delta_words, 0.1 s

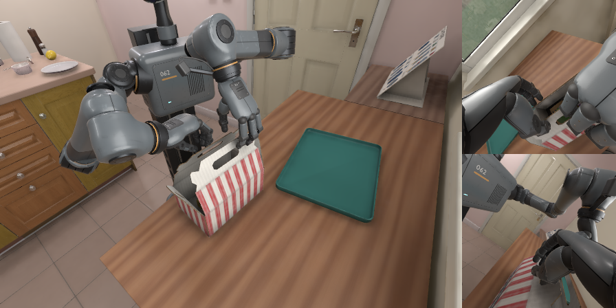R -107 344 445, 27 90 33, 56 -43 71, 6, tips 17 36 124, 25 58 125, 6 58 125, -14 58 120. L -10 323 453, -16 97 17, -68 -23 70, 45, tips 17 -17 123, 26 -79 125, 6 -77 125, -15 -77 121. Base. Camera 539, -3 65 76, 100 5 0

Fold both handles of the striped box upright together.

R right 1 tipaway 0 open 1t500500501i500500500m500500500r500501501 L left 4 down 10 away 4 tipnear 6 tipright 6 close 1t500501500i500502499m500500500r500500500 B500500500
